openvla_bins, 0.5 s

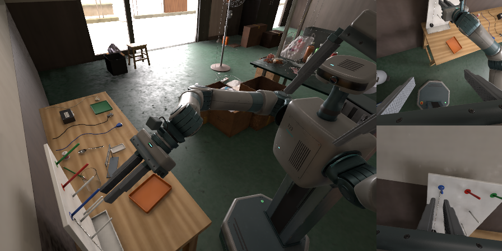R -192 163 472, -72 68 -13, -60 -52 61, 21. L 251 -27 387, -39 64 66, -39 -77 51, 128. Camera 1659, 3 -78 -62

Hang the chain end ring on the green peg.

105 150 124 128 128 128 41 128 128 128 128 128 128 255
